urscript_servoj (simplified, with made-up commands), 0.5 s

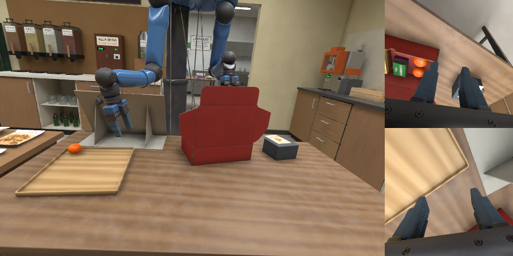R joints 56 3 91 9 -105 -94, 298 -476 129, 3 24 -97, -64 75 17, 67. L joints -27 -25 137 -4 -97 16, 305 121 238, 26 -4 -97, 18 98 0, 34. Torso joints 832. Base. Camera 1117 -684 424, -78 54 -32, 55 83 6
right: servoj([0.9783, 0.0605, 1.5950, 0.1620, -1.8392, -1.6379])
right: rq_move(74)
left: servoj([-0.4676, -0.4423, 2.3845, -0.0780, -1.6880, 0.2722])
left: rq_move(162)
set_torso([0.832])
set_base([0.000, 0.000, 0.0000])

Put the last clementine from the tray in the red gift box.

right: servoj([1.3129, 0.2732, 1.2920, 0.1234, -1.7460, -2.2882])
left: servoj([-0.4670, -0.4437, 2.3853, -0.0785, -1.6874, 0.2717])
set_base([0.000, 0.000, -0.0002])
